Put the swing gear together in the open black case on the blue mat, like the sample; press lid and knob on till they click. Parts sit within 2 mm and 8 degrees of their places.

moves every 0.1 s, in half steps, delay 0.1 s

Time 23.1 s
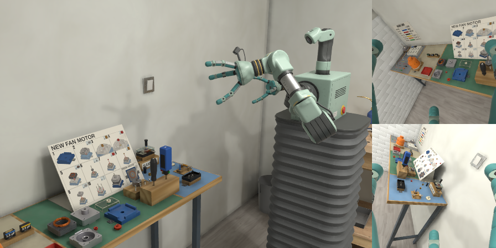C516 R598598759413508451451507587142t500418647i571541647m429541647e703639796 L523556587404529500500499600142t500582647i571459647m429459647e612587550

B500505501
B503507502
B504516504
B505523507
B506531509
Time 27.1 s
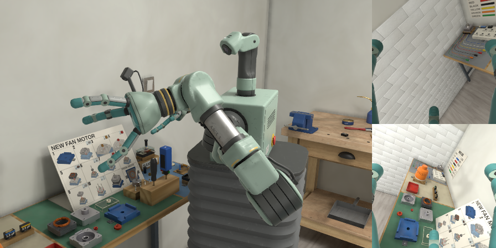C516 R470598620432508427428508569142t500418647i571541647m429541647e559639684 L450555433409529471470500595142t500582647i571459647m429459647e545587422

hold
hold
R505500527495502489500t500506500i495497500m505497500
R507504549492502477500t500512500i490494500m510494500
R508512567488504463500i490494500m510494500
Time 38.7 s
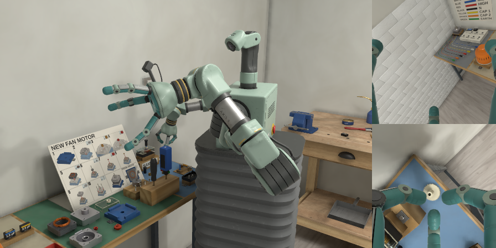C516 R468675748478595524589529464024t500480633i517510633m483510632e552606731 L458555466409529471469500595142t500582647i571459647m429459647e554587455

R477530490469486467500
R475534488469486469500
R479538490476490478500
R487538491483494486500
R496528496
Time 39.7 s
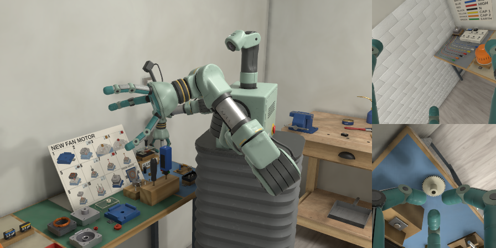C516 R463686745500600500595500470024t500480633i517510633m483510632e527609720 L458555465409529471469500595142t500582647i571459647m429459647e554587455

R500512500
R500526500
R502538500
R502538500
R504530500
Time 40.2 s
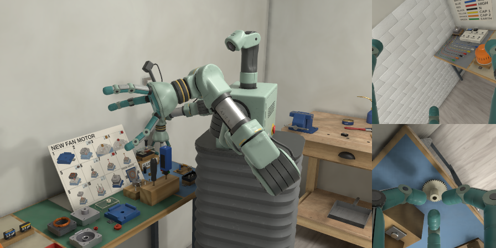C516 R463690745500600500595500470024t500480633i517510633m483510632e525611718 L458555466409529471469500595142t500582647i571459647m429459647e554587455

R502522498
hold
R502504500
hold
hold
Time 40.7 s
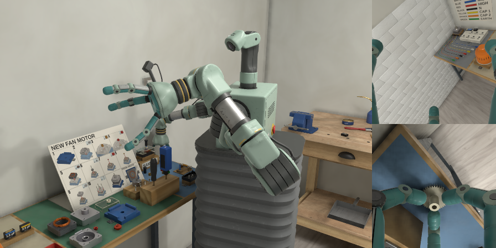C516 R463694745500600500595500470024t500480633i517510633m483510632e523613716 L458555466409529471469500595142t500582647i571459647m429459647e554587455

hold
Rt500504500i496498500m503498500
Rt500505500m504498500
Rt500505500i496498500m504498500
Rt500504500i496497500m504498500
Rt500504500i496497500m504498500
Rt500504500i496497500m504497500
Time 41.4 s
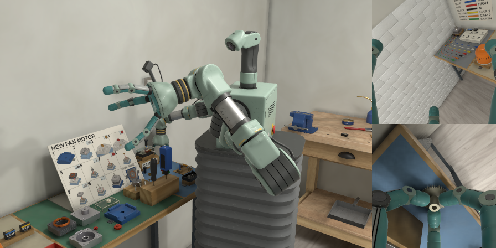C516 R463694745500600500595500470014t500485633i513508633m487508633e523613716 L458555466409529471469500595142t500582647i571459647m429459647e554587455

Rt500504500i498499500m504497500
Rt500501499i497499498m502499498
Rt500502497i494497495m505497495
Rt500504496i492496494m507496494
R502494498
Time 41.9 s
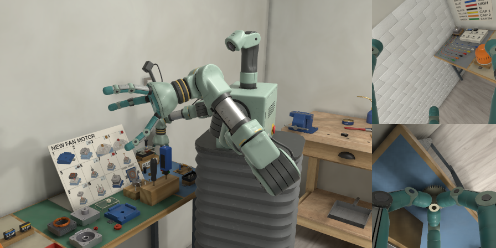C516 R463694745500600500595500470009t500488632i511506632m489506632e523613716 L458555465409529471469500595142t500582647i571459647m429459647e554587455

R505472494i494496496
R507448491502504500500m506497496
R514434479506510505500
R524434464509516511500i494497496
R531442449511520515500
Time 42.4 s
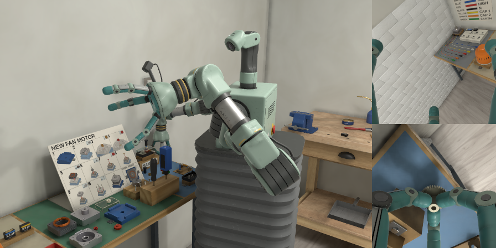C516 R464687743499600502594502467009t500488632i511506632m489506632e528610720 L458555466409529471469500595142t500582647i571459647m429459647e554587455

R539448433512524519500
R544456420514528523500
R551464407513530527500
R556470399513530531500
R557476393511532535500
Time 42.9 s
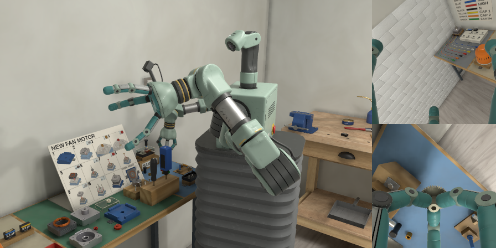C516 R472677729484598514585520452009t500488632i510506632m489506632e548607730 L458555466409529471469500595142t500582647i571459647m429459647e554587455

R559482391509532535500
R559486387499532528500
R561486385488534515500
R559488387478534502500
R557488393473532489500
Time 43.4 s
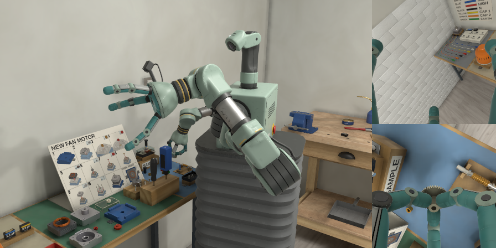C516 R485674704471593520564535432008t500488632i510506632m489506632e560611731 L458555466409529471469500595142t500582647i571459647m429459647e554587455

R554490397472532481500
R552492399470530475500
R552494397472532473500
R552500397475532471500
R552514405480530474500
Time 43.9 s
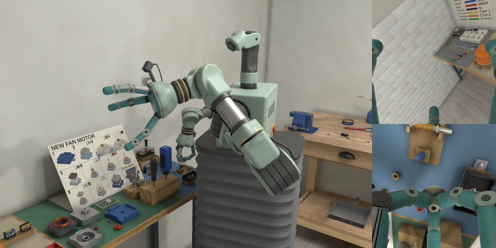C516 R495673685487599507552513416008t500488632i510506632m489506632e555614729 L458555466409529471469500595142t500582647i571459647m429459647e554587455

R547528414486528477500
R534540439491518485500
R522544462495510491500e485524485
R510534485e494508495
hold
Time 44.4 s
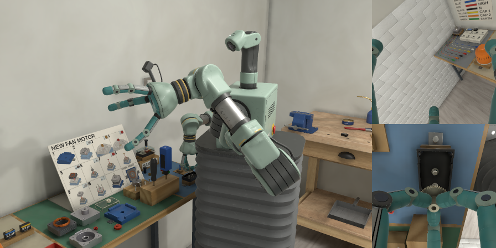C516 R503680670500600500539500408008t500488632i510506632m489506632e548622724 L458555465409529471469500595142t500582647i571459647m429459647e554587455

hold
R502498502
Rt500504497i495496496
hold
hold
hold
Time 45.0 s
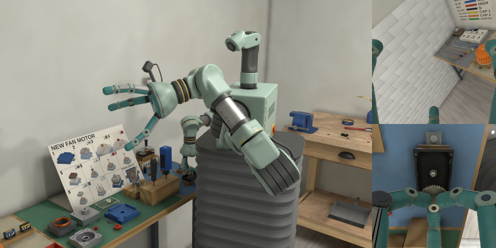C516 R503681670500600500539500408008t500488632i511505632m489506632e548622724 L458555465409529471469500595142t500582647i571459647m429459647e554587455

hold
R504498502
hold
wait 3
R502502500
R500506500
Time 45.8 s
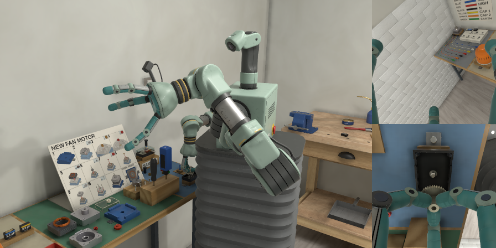C516 R503681670500600500539500408008t500488632i511505632m489506632e548622724 L458555465409529471469500595142t500582647i571459647m429459647e554587455

R500512500502500500500
R500512500
R500514500
R500512500
R502514500
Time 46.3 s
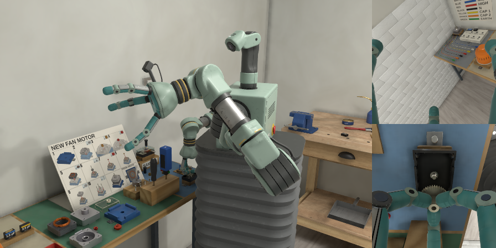C516 R503684670500600501539501408008t500488632i511505632m489506632e548623724 L458555465409529471469500595142t500582647i571459647m429459647e554587455

R502514500
R504514500
R502512500
R502512500
R502510500
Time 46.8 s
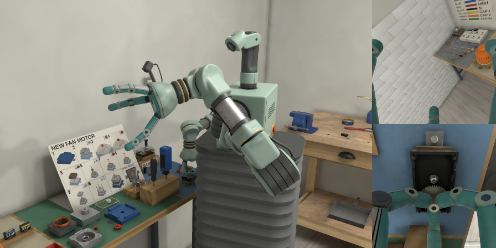C516 R503687670500600501539501408008t500488632i511505632m489506632e548624723 L458555465409529471469500595142t500582647i571459647m429459647e554587455

R502508500
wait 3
Rt500502499i497498498m504499498
Rt500501500i499500500m501500500
R502498502t500499500i501501500m499501500
Rt500497500i502501500m498501500
Rt500496500i503502500m497502500
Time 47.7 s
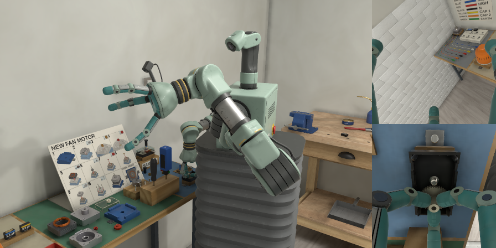C516 R503688670500600501539501408011t500487632i512506632m488507632e548625723 L458555465409529471469500595142t500582647i571459647m429459647e554587455

Rt500493500i506503500m494503500
Ri506504500m494503500
Rm495503501
Rt500498501i502502501m496503502
Rm496503502
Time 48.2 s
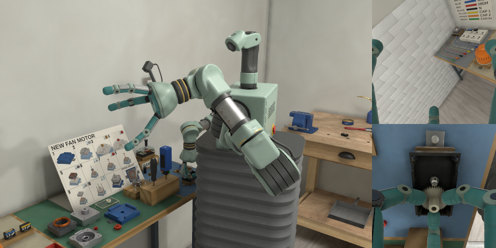C516 R503688670500600501539501408025t500479632i518510632m483509631e549625723 L458555465409529471469500595142t500582647i571459647m429459647e553587455

hold
R502498500m496503502
R502486500500502500500
R504458504500506500500m496502502
R505436515500514504500m498501502
R507432531499524506500m501499500
R510450543499536510500m502499499
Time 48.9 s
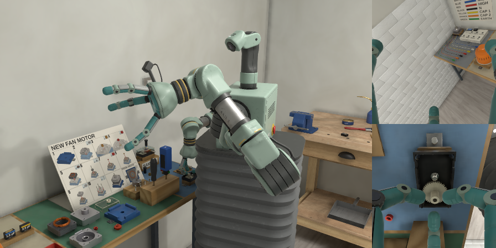C516 R503682671499600501535501406029t500479633i518511633m479512634e548623724 L458555465409529471469500595142t500582647i571459647m429459647e553587455

R511470553501542514500
R513484555500544516500
R512492557502544516500
R510498557500542516500
R508502559499544512500
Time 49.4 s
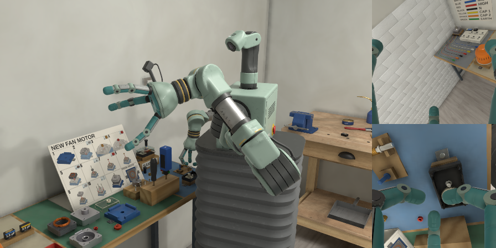C516 R504676682490599503506503400027t500479633i518511633m481511633e560618728 L458555465409529471469500595142t500582647i571459647m429459647e554587455

R506502561495544510500
R502502560492546503500
R498500560490544499500
R492500558486544495500
R486500557485542492500
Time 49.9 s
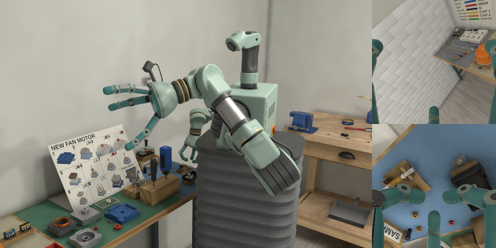C516 R504677694487599502474499403027t500479633i518511633m481511633e571616730 L458555466409529471469500595142t500582647i571459647m429459647e553587455

R481500554483542490500
R477502554483540490500
R473504554485540490500
R471510551489534493500
R476520540492524495500
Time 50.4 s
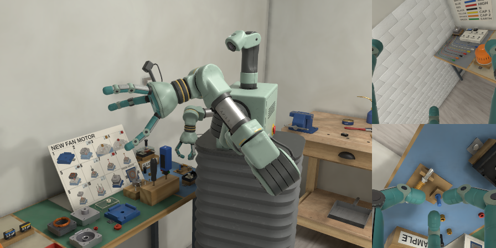C516 R500678705493600493447491416027t500479633i518511633m481511633e571616731 L458555466409529471469500595142t500582647i571459647m429459647e553587455

R486524525
R495518512500506500500
hold
hold
hold
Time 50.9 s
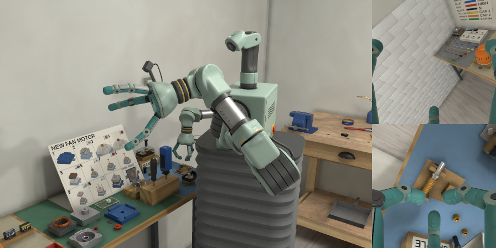C516 R497682710494599492439490421027t500479633i518511633m481511633e569618730 L458555466409529471469500595142t500582647i571459647m429459647e554587455

hold
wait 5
R502516498
R502532500
R502544498
R502544500
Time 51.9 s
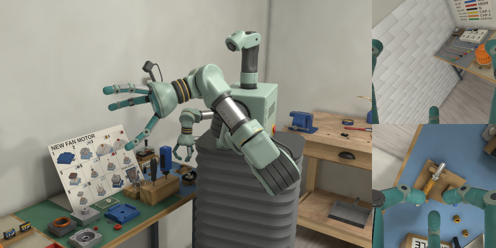C516 R497684709494599492440490421027t500479633i518511633m481511633e569619729 L458555466409529471469500595142t500582647i571459647m429459647e553587455

R502536500
R504526500
R502514500
hold
hold
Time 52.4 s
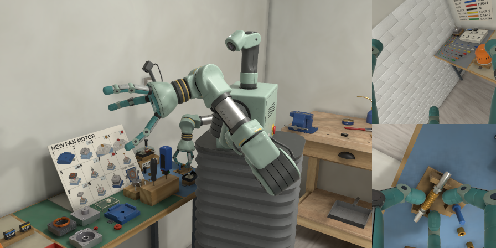C516 R497691710494600492439490421027t500479633i518511633m481511633e569623727 L458555466409529471469500595142t500582647i571459647m429459647e553587455

hold
Rt500504500i496498500m503498500
Rt500505500i496497500m504497500
Ri495497500
Rt500504500i495497500m504498500
Rt500499500i495497500m504498500
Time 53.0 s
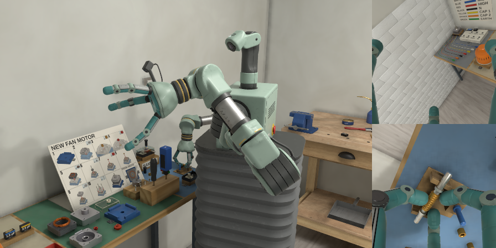C516 R497692710494600492439490421019t500483633i514508633m484509632e569623727 L458555466409529471469500595142t500582647i571459647m429459647e553587455

Ri495497499m504498500
Ri495497499m504498500
Ri495497499m504497500
Ri496497500m504497500
Ri496497500m504497500
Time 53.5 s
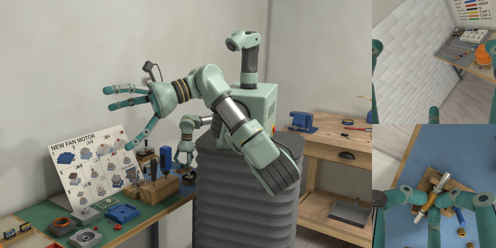C516 R497691709494600492440490421011t500481633i508505633m490506633e569623727 L458555466409529471469500595142t500582647i571459647m429459647e553587455

Ri496497500m505498500
Rm505498500
Rt500503499i498499498m502499499
Rt500505498i496497496m504498496
Rt500507496i493496493m506496493
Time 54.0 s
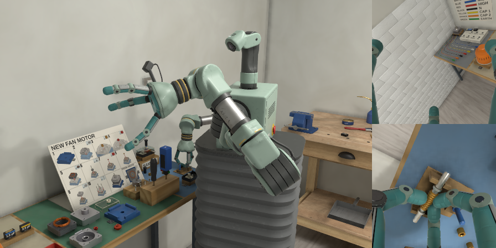C516 R497691709494600492440490421007t500481633i506504634m493504634e569623727 L458555465409529471469500595142t500582647i571459647m429459647e553587455

Rt500507496i492495493m507496493
R502494500t500507496i491495494m508496494
R504472498
R507448489502502502500
R518432460509502507500
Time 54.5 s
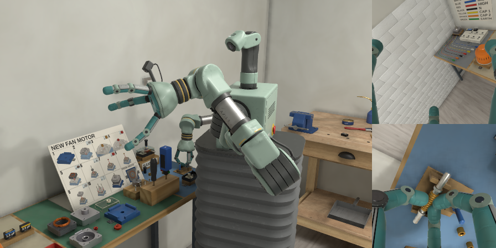C516 R497688709494600492439490421005t500483632i505504633m493504632e569621728 L458555466409529471469500595142t500582647i571459647m429459647e553587455

R529434425515500510500t500504498i495496496m505497497
R541450391516500504500
R546470376511500495500
R544486376503500486500
R541500389500498482500
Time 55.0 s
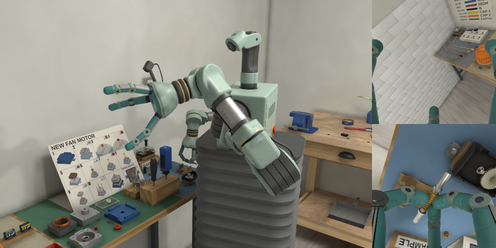C516 R504679692492600501439496421005t500483633i505504633m493504633e569620729 L459555465409529471469500595142t500582647i571459647m429459647e554587455

R530512419497498486500
R521524448497500490500
R512520475
R507512491
hold
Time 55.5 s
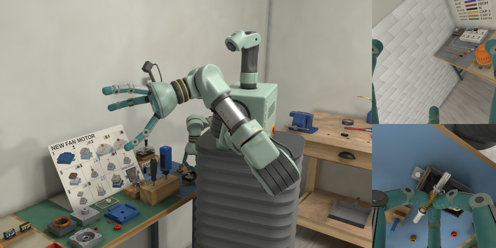C516 R509682678500600500439500421005t500483633i505504633m493504633e562626725 L458555465409529471469500595142t500582647i571459647m429459647e553587455

hold
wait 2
R502502500498500498500
R502508500494500495500
R502512498493500491500
R502514498493500491500
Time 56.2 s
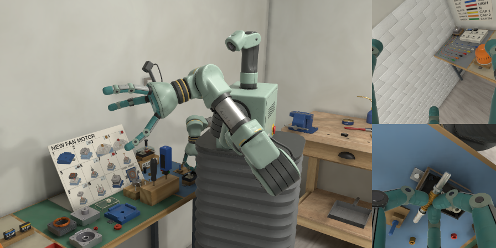C516 R509683678501600499439500421005t500483633i505504633m493504633e561627724 L458555465409529471469500595142t500582647i571459647m429459647e553587455

R502512498495498493500
R502512502
R502512502
R502510502
R500510502502500502500
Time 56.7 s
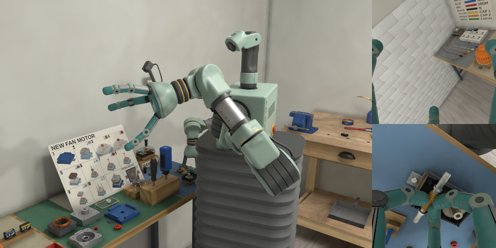C516 R509686678506600495440500420005t500483633i505504633m493504633e561628724 L458555465409529471469500595142t500582647i571459647m429459647e553587455

R502506502507500509500
R502504500509500511500
hold
hold
hold
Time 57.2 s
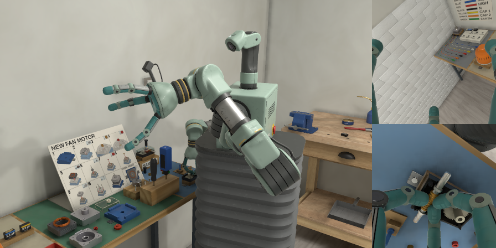C516 R509688678501600499440500420005t500483632i505504633m493504633e562629723 L458555465409529471469500595142t500582647i571459647m429459647e553587455

hold
Rt500503499i498498497m502498497
Rt500501500i504501499m497501499
Rt500499500i509504499m492504499
Ri510505499m492504500
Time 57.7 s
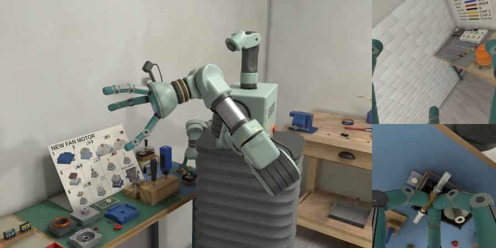C516 R509688678501600500440500420007t500484632i507505633m492505632e562629723 L458555465409529471469500595142t500582647i571459647m429459647e553587455

R502498500t500498501i510504500m493504501
Ri505502501
R502498500m499501500
Rt500498501i499500500
Ri499500500
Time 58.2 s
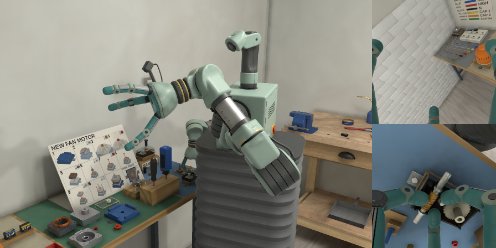C516 R509688678501600499440500420020t500483632i517509633m484509633e562629723 L458555465409529471469500595142t500582647i571459647m429459647e553587455

R502494500
R502474500500500502500
R502448500
R498412496500500504500e476456520
R495386487500500504500t500501500
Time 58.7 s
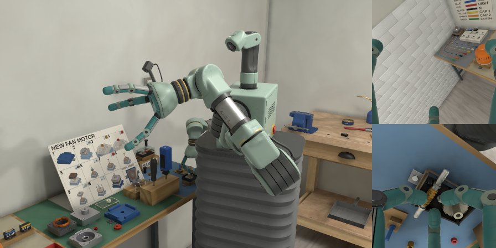C516 R509685678500600499440500420021t500481633i516509633m485509632e562628724 L458555465409529471469500595142t500582647i571459647m429459647e553587455

R487370473498500504500
R482366460498500504500e421438510
R471370447497500506500e400438500
R466378436e381438486
R457390421497500506500e368442471
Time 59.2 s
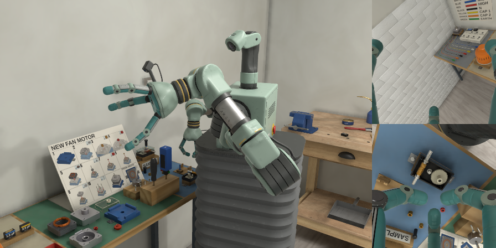C516 R505657671496600498440496420020t500482633i516509633m485509632e544614727 L458555466409529471469500595142t500582647i571459647m429459647e554587455

R452400411498500504500e360444456
R447412402497500506500
R442422396497500506500
R440432392497500506500
R437442387497500506500
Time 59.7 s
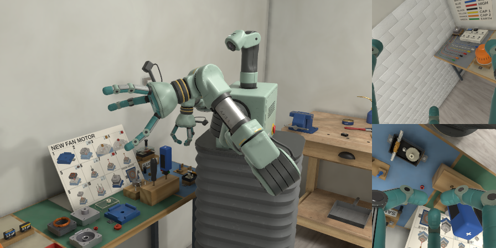C516 R495640654493600497440494421020t500482633i516509633m485509632e521605717 L458555465409529471469500595142t500582647i571459647m429459647e554587455

R437450385497500506500
R435458383497500506500
R435468381497500506500
R433480381497500506500
R435508383497500508500e438488395
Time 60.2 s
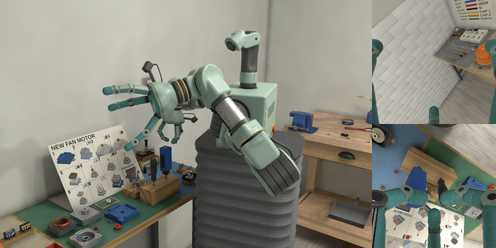C516 R480629627489599496440490421020t500482633i516509633m485509632e495597691 L458555465409529471469500595142t500582647i571459647m429459647e554587455

R438536391497500508500
R452568415
R469590445497500506500
R487578473
R497548492
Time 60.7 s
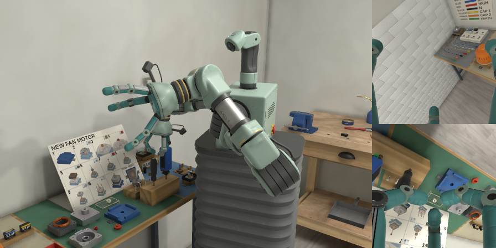C516 R469640608486599495440488421020t500482633i516509633m485509632e489604677 L458555465409529471469500595142t500582647i571459647m429459647e554587455

hold
hold
hold
R504498500
B499505500
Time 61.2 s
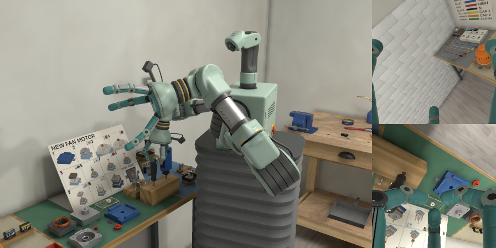C516 R469644607485599495440487421020t500482633i516509633m485509632e490605676 L458555465409529471469500595142t500582647i571459647m429459647e554587455

B498516500
B496530500
B495542500
B494549500
B494552500
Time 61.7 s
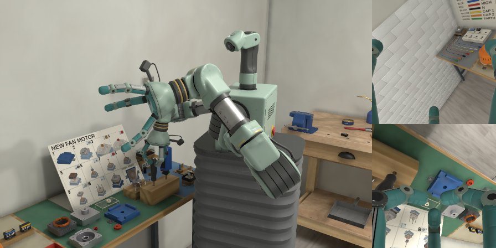C516 R467644599484599494440486421020t500482633i516509633m485509632e487605667 L456554458409529470469501595142t500582647i571459647m429459647e551587446

B494549500
B495542500
B496530500
B498516500
hold
